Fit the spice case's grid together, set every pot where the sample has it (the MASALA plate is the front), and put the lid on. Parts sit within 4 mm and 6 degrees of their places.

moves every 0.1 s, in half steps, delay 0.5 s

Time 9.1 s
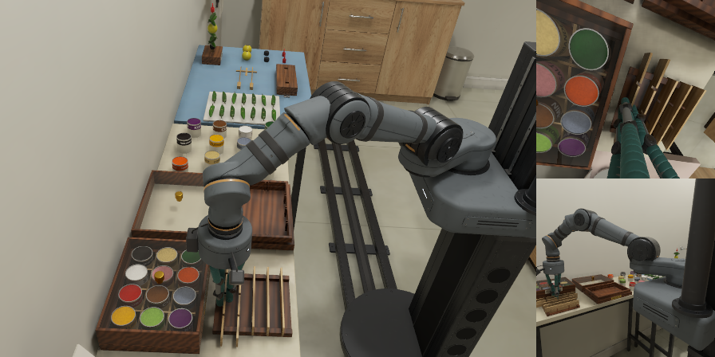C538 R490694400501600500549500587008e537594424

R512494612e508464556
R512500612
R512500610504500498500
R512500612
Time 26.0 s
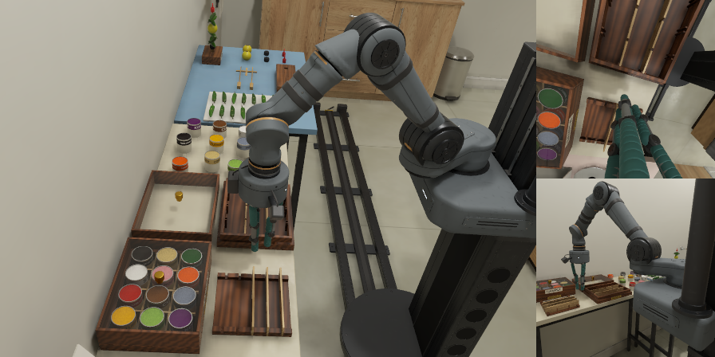C538 R507679425502600500549499587021e551568441

R496514486
R500504496
hold
hold
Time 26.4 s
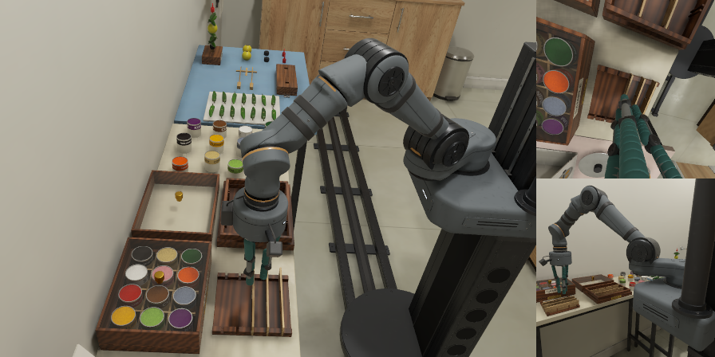C538 R505681403500600500548499587021e550574427

hold
hold
R498516500500498500500
R498532500
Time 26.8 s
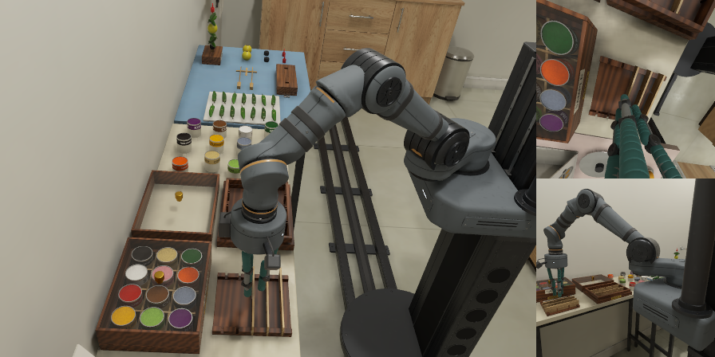C538 R505683400500600500549500587021e549578424

R498540500
R500538500
R502530500
R500522500
R498512500
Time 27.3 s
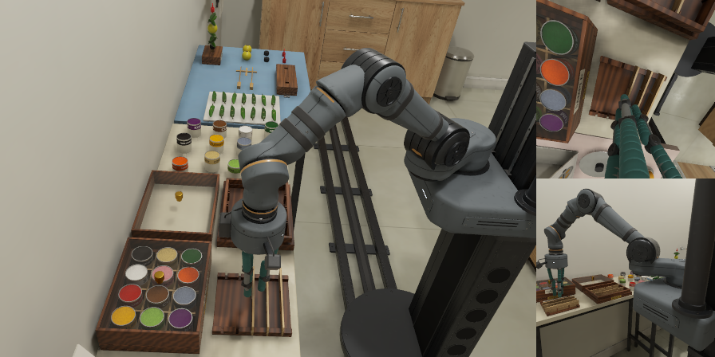C538 R505684400500600500548500588022e549578424

hold
hold
hold
R500500500500500500478
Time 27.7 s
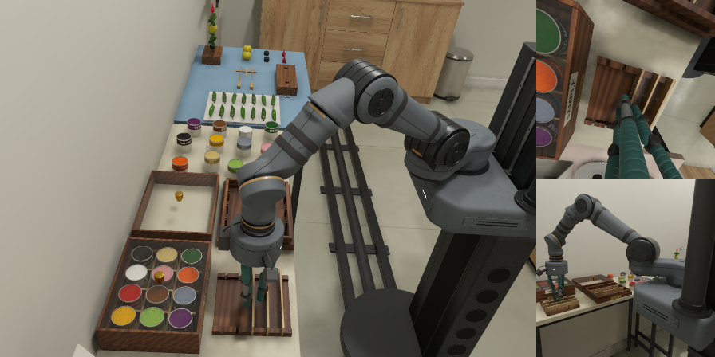C538 R505692400500600500548500588021e546582423

hold
hold
hold
hold
hold
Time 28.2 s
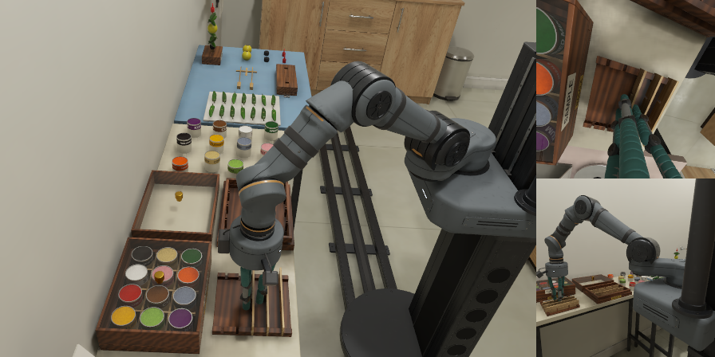C538 R504694400500600500548500588021e546583422

hold
hold
hold
hold
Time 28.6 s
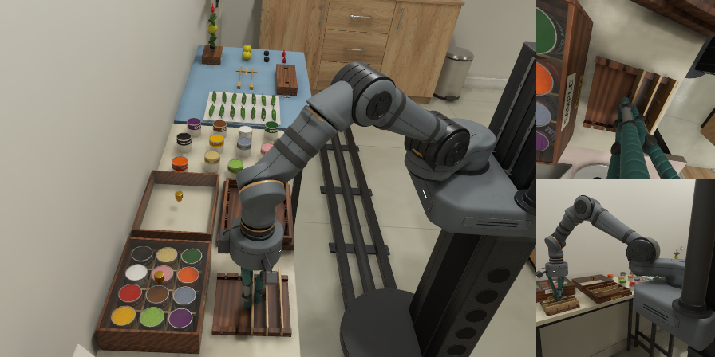C538 R504694400500600500548500588010e546583422

R500478502500496500500
R500456506500490500500
R502444522502480500500
R502446540502468500500
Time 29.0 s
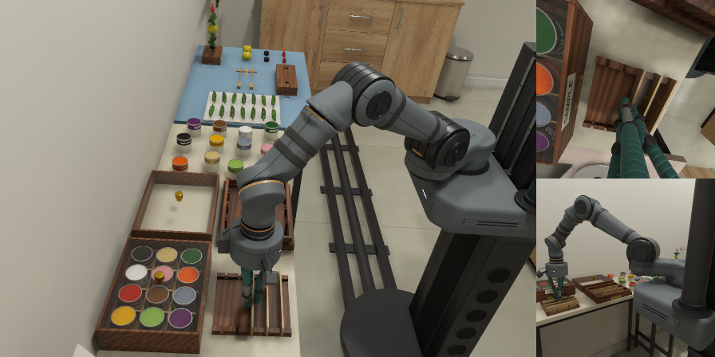C538 R504694400500600500548500588009e546583422

R500460558502462500500
R500476572502462500500
R500490576502464500500
R502496576502464500500
